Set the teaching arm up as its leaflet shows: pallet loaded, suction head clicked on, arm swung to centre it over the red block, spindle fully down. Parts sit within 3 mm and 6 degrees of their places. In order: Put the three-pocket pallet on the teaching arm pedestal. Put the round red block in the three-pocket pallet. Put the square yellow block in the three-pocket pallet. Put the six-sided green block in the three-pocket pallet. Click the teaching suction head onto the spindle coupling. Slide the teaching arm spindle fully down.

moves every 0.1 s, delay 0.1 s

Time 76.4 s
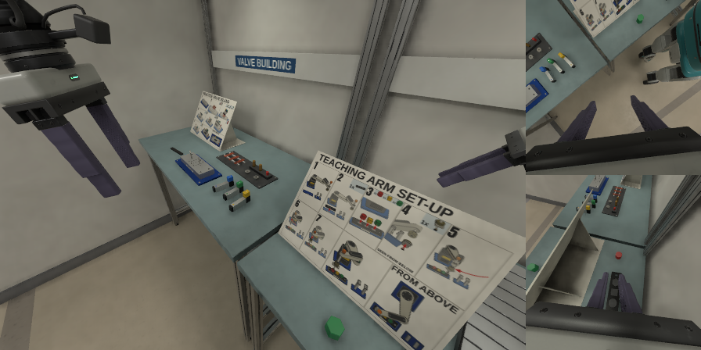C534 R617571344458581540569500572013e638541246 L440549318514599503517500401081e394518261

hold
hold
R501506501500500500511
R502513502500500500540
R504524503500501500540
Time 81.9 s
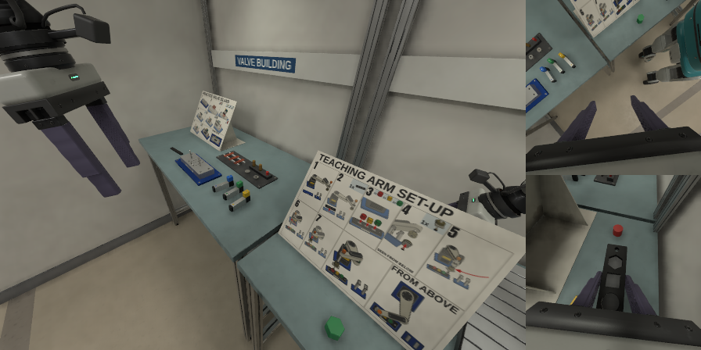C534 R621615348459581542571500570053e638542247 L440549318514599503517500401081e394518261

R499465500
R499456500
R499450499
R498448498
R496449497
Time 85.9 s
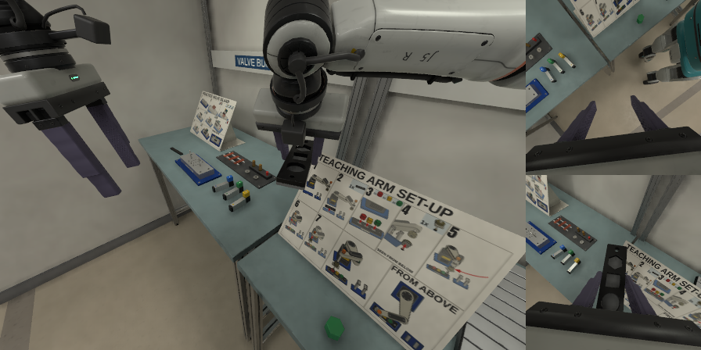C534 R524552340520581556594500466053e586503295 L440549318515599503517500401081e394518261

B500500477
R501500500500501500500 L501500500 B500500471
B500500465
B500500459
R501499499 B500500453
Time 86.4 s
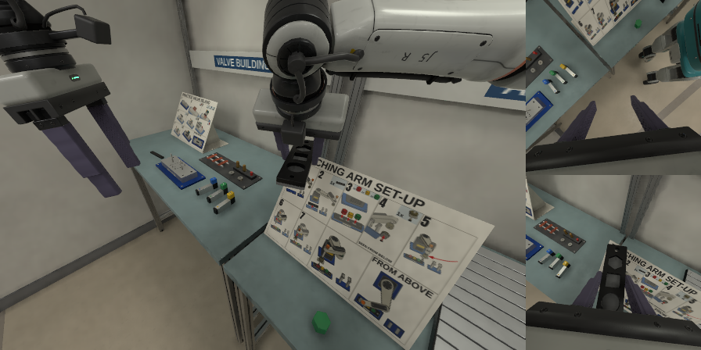C534 R525552340520581555594500465053e586503295 L441549318515599503517500401081e394518261

B500500448
L501500500 B500500443
B500500438
B500500434
R501500500 B500500430
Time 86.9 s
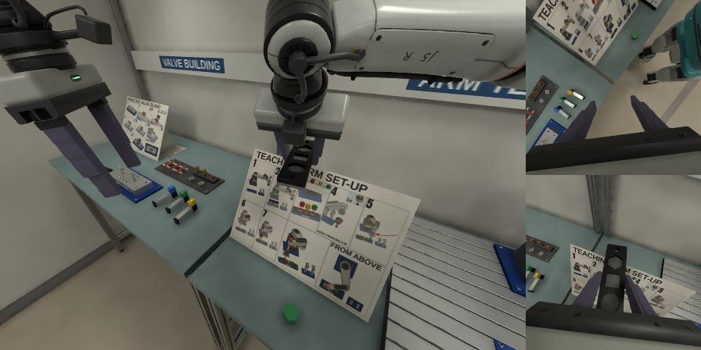C534 R525552339520581555594500465053e586502295 L441550318515599503517500401081e394518261

B500500427
B500500424
B500500421
L501499501 B500500419
B500500418
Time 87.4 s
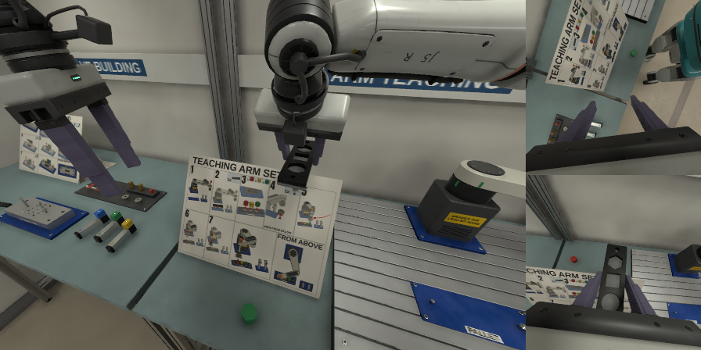C534 R525552340520581555594500465053e586503295 L441550318515599502517500401081e394518261

L500500500 B500500417
B500500416
B500500416
B500500416
B500500418
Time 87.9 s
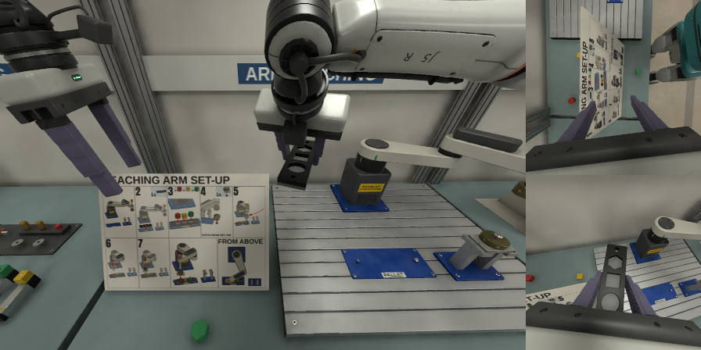C534 R525552340520581555594500465053e586503295 L441549318514599502517500401081e394518262

B500500420
R500499499 B500500422
B500500424
B500500427
B500500431
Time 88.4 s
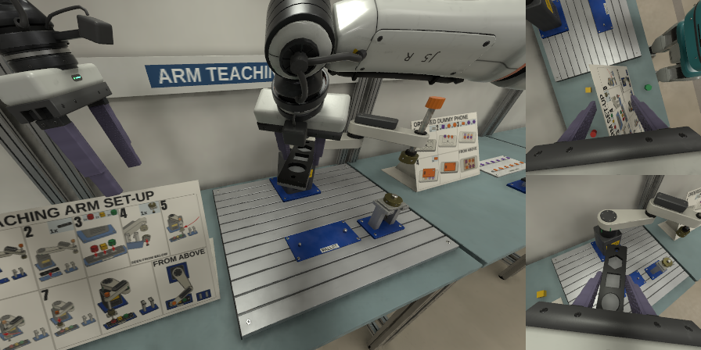C534 R525552339520581555594500465053e586503295 L441550318514599502517500401081e394518262

B500500435
B500500439
R499499500 B500500444
B500500449
L499500499 B500500455
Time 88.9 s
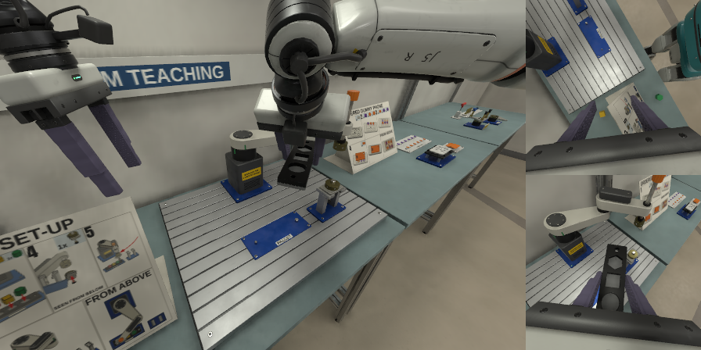C534 R525552340520581555594500465053e586503295 L441549318514599502517500401081e394518262

B500500460
B500500466
B500500473
B500500479
R499499500 B500500485
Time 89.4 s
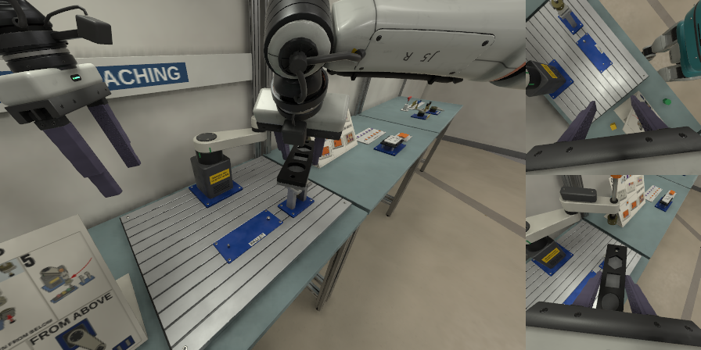C534 R525552340520581555594500465053e586503295 L441549318514599503517500401081e394518261

R498499500 L499500499 B500500492
hold
hold
hold
hold
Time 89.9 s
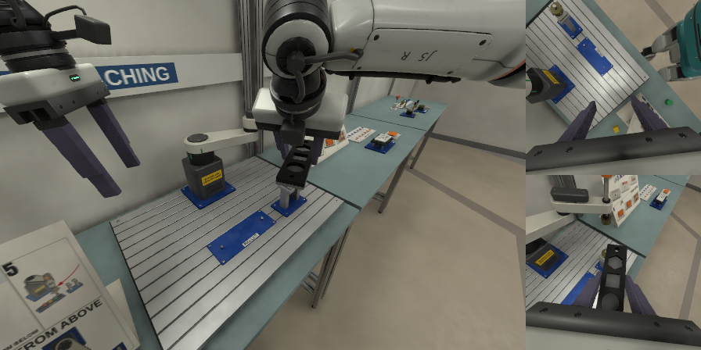C534 R524552340520581555594500465053e585502295 L440550318514599503517500401081e394518261

R497504500500501500500 L495501500500499501497
R493509501500502500500e491497501 L487502499499498502500e496495494
R488517503500504500500e483498504 L476504499499497503500e493490488
R483523504500506500500 L466505498499496505494e491487485
R477532505500508500500 L457506498498494506500e491484482
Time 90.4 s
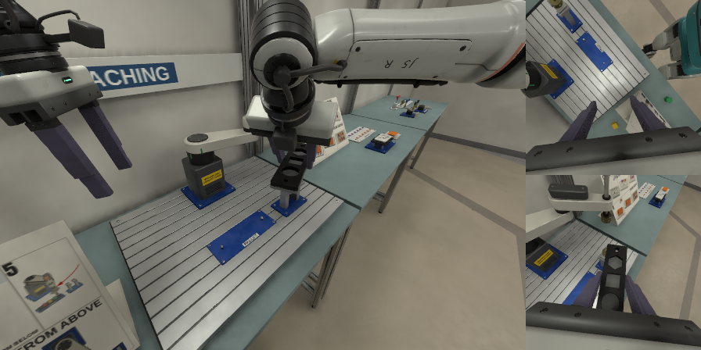C534 R522556340522581554592500462053e581502296 L435550318511599502520500402078e392516259

R474537506500509500500 L450507498497493507496e492483481
R473539506500510500500 L447508498498493508500e493485482
R472538506501510501500 L447508497498493508496e494491486
R472539506501509501500 L448507497497493508500e497493490
R473539506500509500500 L448507496497493508497e497496492
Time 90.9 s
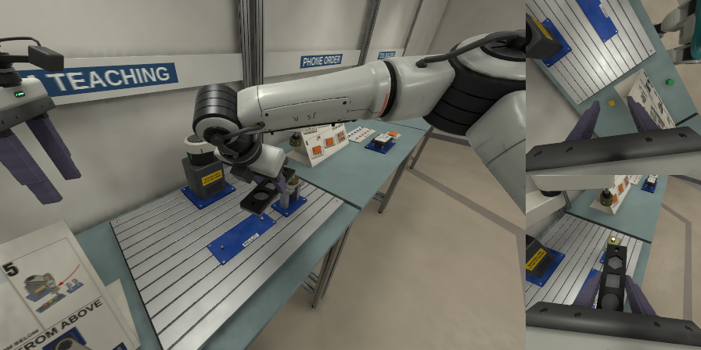C534 R508576344532581549584500446053e560510303 L408555317498600498532499405064e387509249

R473538507500509500500 L450508494498494507500
R473538506501509500500 L452509490498495506500
R475538505501508501500 L456510484499497505500
R480537504500507501500 L460511477500499504500
R486534503500504501500 L464512470500500502500
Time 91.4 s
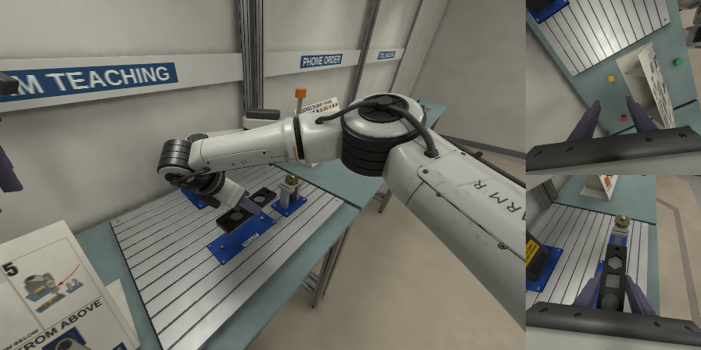C534 R494597347541581543573500432053e538525303 L381559312488599494541499409061e383511244

R491531502501502500500 L466512466500501500500
R496527501 L467512464500502499500
R499522500 L468513463500502499500
R500515500 L468513464500502500500e487515465
R500509500 L468512465500502500500e490514467
